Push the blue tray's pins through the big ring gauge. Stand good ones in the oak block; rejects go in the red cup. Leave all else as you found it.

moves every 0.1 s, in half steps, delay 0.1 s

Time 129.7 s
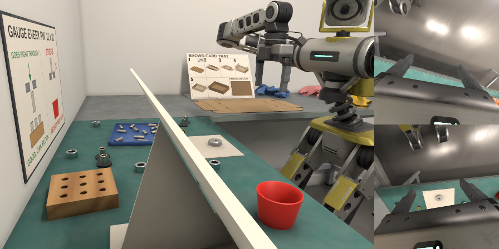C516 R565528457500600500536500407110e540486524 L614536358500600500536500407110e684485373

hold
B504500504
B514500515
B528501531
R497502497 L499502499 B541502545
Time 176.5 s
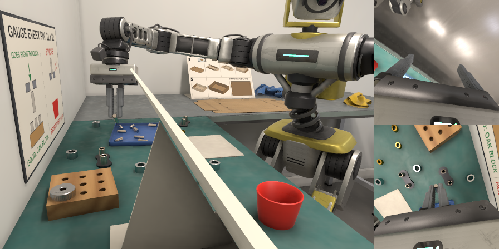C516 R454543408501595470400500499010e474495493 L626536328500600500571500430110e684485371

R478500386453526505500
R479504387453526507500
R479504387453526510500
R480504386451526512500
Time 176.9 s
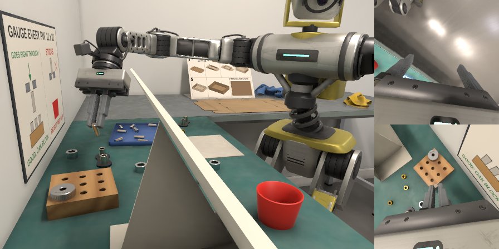C516 R449543386491582444401500516010e474498487 L626536328500600500571500430110e684485371

R482508387453526513500
R484516396457526515500
R493538423468518513500
R498560456481508509500
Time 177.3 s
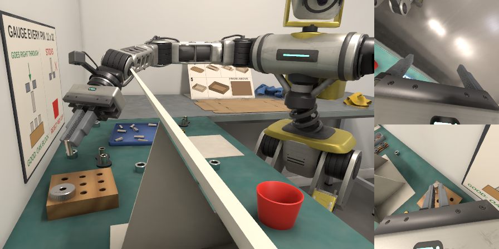C516 R445544363471558424406500535010e476505475 L626536328500600500571500430110e684485371

R498556483
R502538496497502500500
R503518500
R501508501500500500500
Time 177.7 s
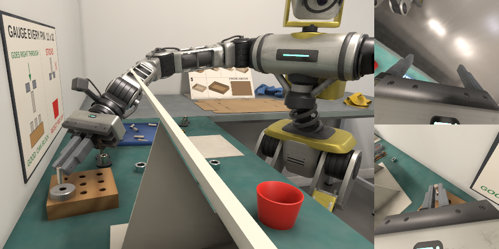C516 R445554357466551421408501539010e478513470 L626536328500600500571500430110e684485371

hold
R500500500
hold
R500502500
R500506500
R500508500
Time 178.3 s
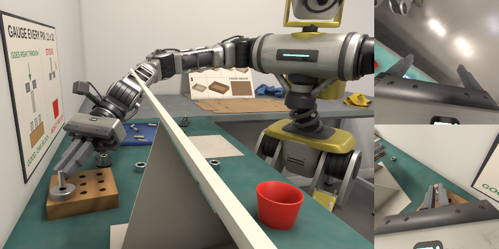C516 R445555357467551420408500539010e478514470 L626536328500600500571500430110e684485371

R500508500
R500510500e500498497
R500510500
R500510500
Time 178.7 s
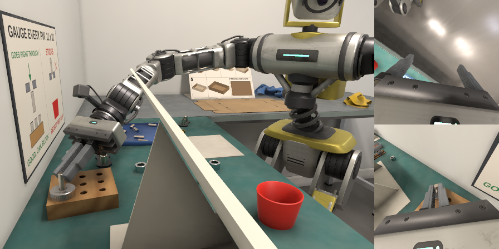C516 R445557357466550420408500539010e479514470 L626536328500600500571500430110e684485371

R500512500
R500508500
R500506500
R500506500
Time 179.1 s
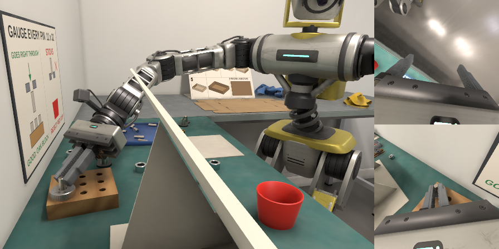C516 R445559357467551420408500539010e479515469 L626536328500600500571500430110e684485371

hold
hold
hold
R500500500500500500540
R500500500500500500540
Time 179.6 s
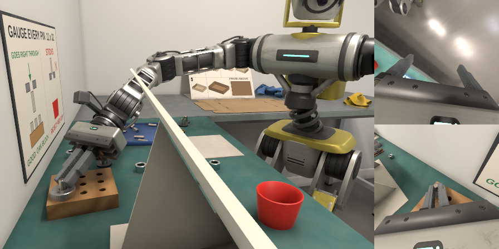C516 R445560357467551420408500539010e479515469 L626536328500600500571500430110e684485371

R500500500500500500540
R500500500500500500513
hold
hold
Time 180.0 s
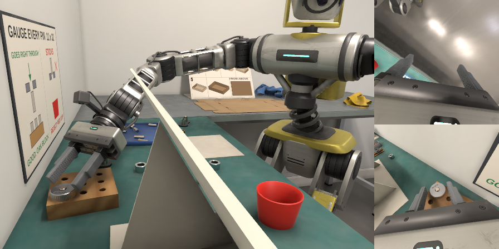C516 R445559357467551420408500539051e479515469 L626536328500600500571500430110e684485371

R500502500503500500500
R499504499509500498500
R497508497517500492500
R497514497527500489500
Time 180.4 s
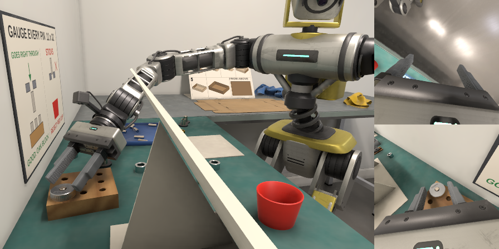C516 R445560357467553422408500539052e479514468 L626536328500600500571500430110e684485371

R497516497529500487500
R502512496523500490500
R501506499513500494500
hold
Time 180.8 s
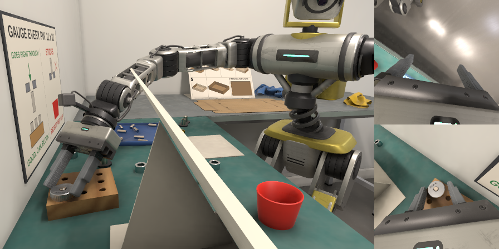C516 R444563356472570434408500539052e483510459 L626536328500600500571500430110e684485371

hold
hold
R501500499500500500460
R500500500500500500460
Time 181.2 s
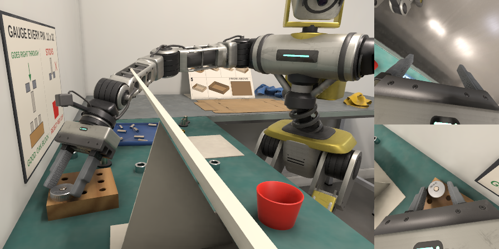C516 R444563356473571435408500539042e483510459 L626536328500600500571500430110e684485371

R500500500500500500460
R499500501500500500490
R500500500500500500490
R500500500500500500490
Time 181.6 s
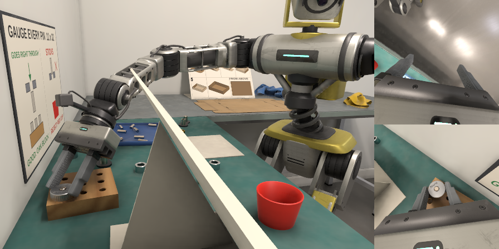C516 R444563356473571435408500539042e483510459 L626536328500600500571500430110e684485371

hold
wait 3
R500486500
R500472500
R500462500
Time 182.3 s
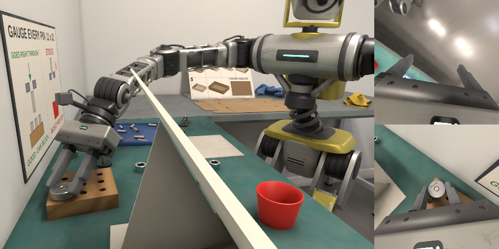C516 R444560356473571435408500539042e482509459 L626536328500600500571500430110e684485371

R500466500
R499472501
R498480507
R493490517
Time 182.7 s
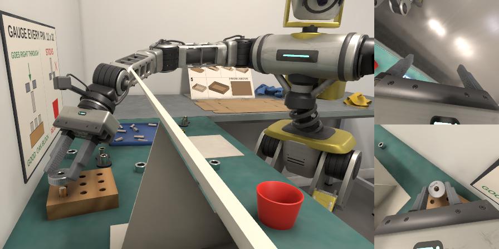C516 R444555356473571435408500539042e482506460 L626536328500600500571500430110e684485371

R487498528
R487508530
R489514529
R493522519
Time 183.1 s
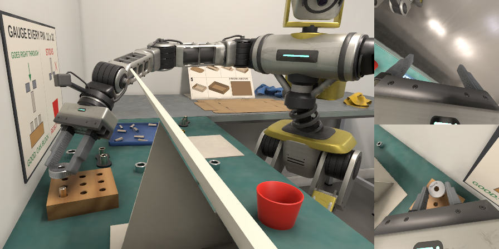C516 R442555362473571435408500539042e479506465 L626536328500600500571500430110e684485371

R495528510
R497530503
R500524500
R500516500
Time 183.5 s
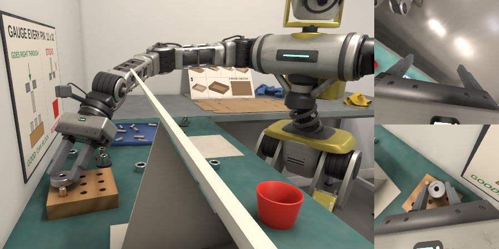C516 R441562364473571435408500539042e479509467 L626536328500600500571500430110e684485371

R500508500
R500502500
hold
hold
R500500500500500500515
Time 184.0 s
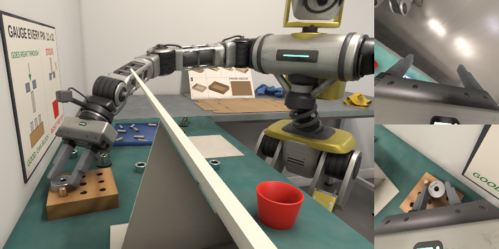C516 R441563364473571435408500539042e479510467 L626536328500600500571500430110e684485371

R500500500500500500510
hold
hold
R500496500503500500500
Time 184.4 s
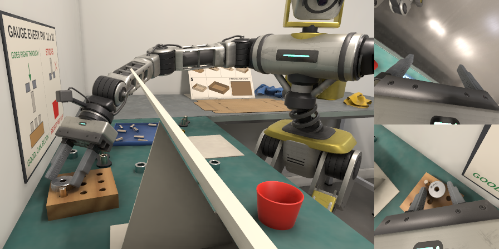C516 R441563364473571435408500539052e479510467 L626536328500600500571500430110e684485371

R500484503507496499500
R500464506513490496500
R499444511522484491500
R507442537529478490466
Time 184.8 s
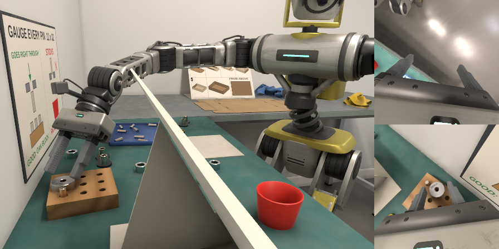C516 R441556365479578440405499533052e480506464 L626536328500600500571500430110e684485371

R514462581533476489500
R515480615533476492500
R516488625532478493500e476470575
R519492626533478495500e483470574
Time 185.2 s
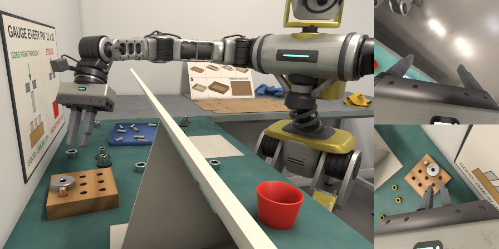C516 R444549386493590458401500516018e476499476 L626536328500600500571500430110e684485371

R519494626534478496500
R517496627536476498500
R516498625537476499500
R516502625538476501500
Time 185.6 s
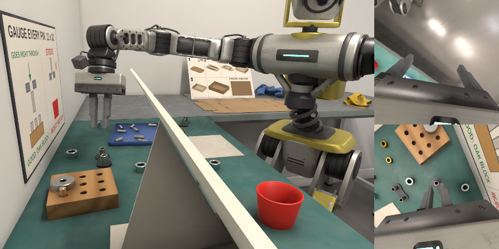C516 R448548413499598481400499498018e474494490 L626536328500600500571500430110e684485371

R516504625538476501500
R516508625540474502500
R516510625541472506500
R518512624542472511500
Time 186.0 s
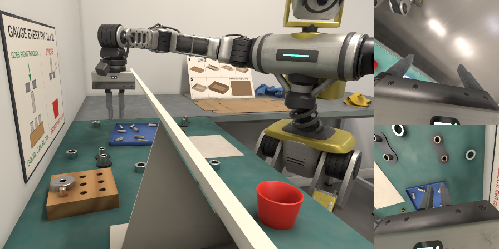C516 R451549439498600509402500478018e475493503 L626536328500600500571500430110e684485371

R516514623540472512500
R516516623542472514500e513500556
R516516620540474515500
R515528600535478515500
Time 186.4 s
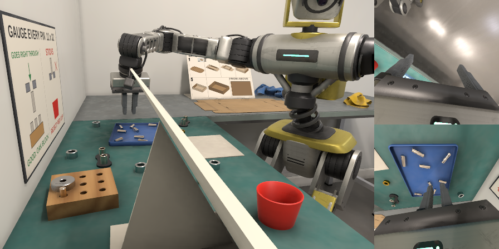C516 R455552465484592535409500459018e477493516 L626536328500600500571500430110e684485371

R509550570523484511500
R505556538512490505500
R503544516504496502500
R503526503
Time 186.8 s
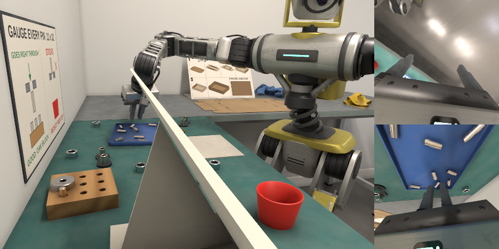C516 R456561475476587544413500451018e479497521 L626536328500600500571500430110e684485371

hold
hold
hold
R500508497
R502516496500498500500
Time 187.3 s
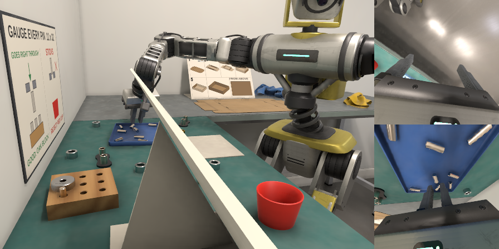C516 R456563475476587544413500451018e479498520 L626536328500600500571500430110e684485371

R502526496
R503532497500498500500
R503528497500498500500
R501520499
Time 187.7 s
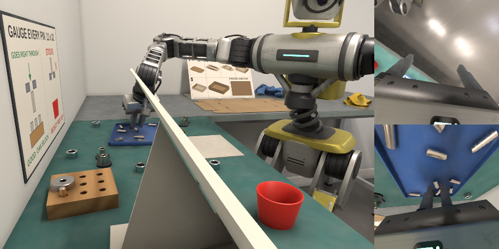C516 R457569474475587543413500450018e478499518 L626536328500600500571500430110e684485371

hold
hold
R500500500
R500500500500500500482
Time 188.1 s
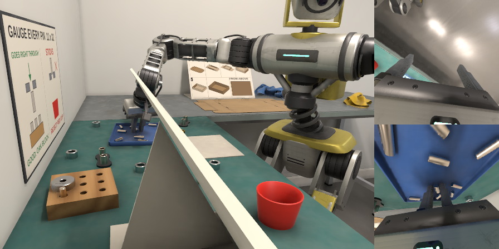C516 R457570474475587543414500450018e478500518 L626536328500600500571500430110e684485371

hold
hold
hold
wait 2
R500488500497502500500
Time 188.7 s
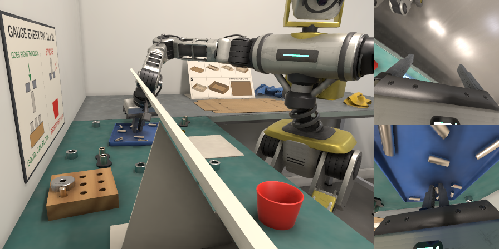C516 R457570474475587543414500450011e478500518 L626536328500600500571500430110e684485371

R499470499494504497500
R497442497488508492500
R498420489479514489500
R494410460470520487500e507474510
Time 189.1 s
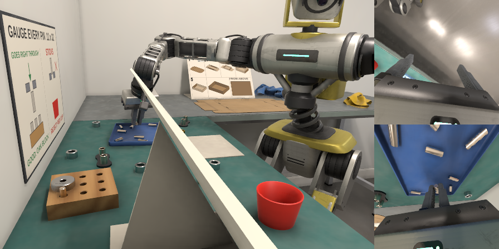C516 R457559473482591536411500455011e480497523 L626536328500600500571500430110e684485371

R487414429464524484500e497468484
R481440396461524484500
R481468377461524487500
R481486372461524489500
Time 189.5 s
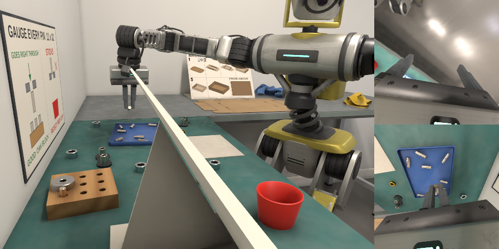C516 R454546456495599515405500470011e478493519 L626536328500600500571500430110e684485371

R481490372459524491500
R480492373459524494500
R480494373456526496500
R480496373455528498500
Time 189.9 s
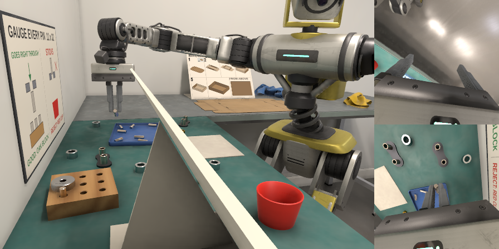C516 R449543425502598481401500490011e475493502 L626536328500600500571500430110e684485371

R481496374453528499500e496510463
R481498374450528502500
R482500376449528506500
R482504379449530509500
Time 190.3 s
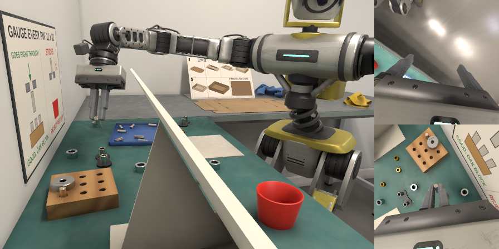C516 R445542398494586449401500511011e474496494 L626536328500600500571500430110e684485371

R482506379447532510500
R486506380448532514500
R489510386452528516500
R495532411461520514500
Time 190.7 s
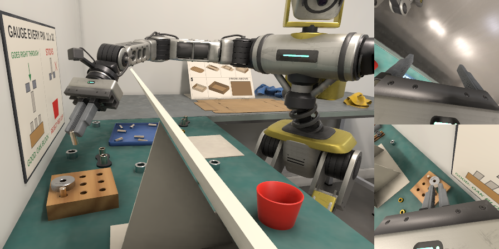C516 R442543376476564427405499531011e474500487 L626536328500600500571500430110e684485371

R499560442474514510500
R500560473
R500542492496502501500
R501522501
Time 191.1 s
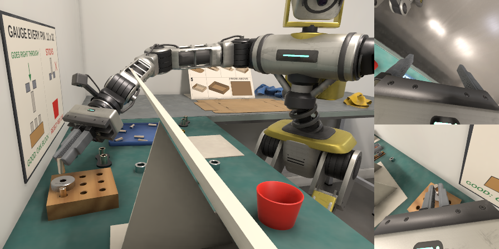C516 R441554365466550421408500539011e476511477 L626536328500600500571500430110e684485371

R503510500
hold
hold
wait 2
R500502500
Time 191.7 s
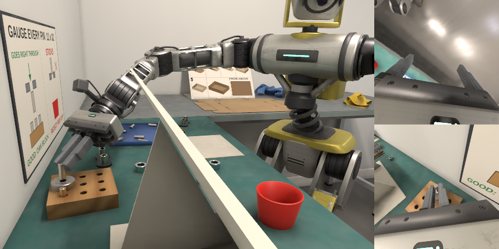C516 R442555365466550420408500539011e476511477 L626536328500600500571500430110e684485371

R500504500
R501506501
R501508501
R500510500
